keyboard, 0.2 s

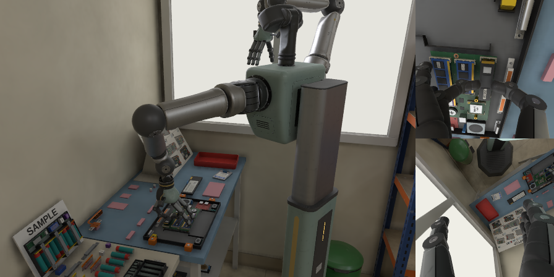R 255 186 1605, 0 100 0, -70 0 -71, 126, tips 0 -75 145, 23 74 147, 0 74 147, -23 74 147. L -153 768 1189, 4 100 -1, -96 5 26, 16, tips 0 19 129, 23 -91 138, 0 -14 131, -23 -91 137. Base. Camera 790, 0 34 94, 100 0 0

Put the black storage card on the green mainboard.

L> f5 x15
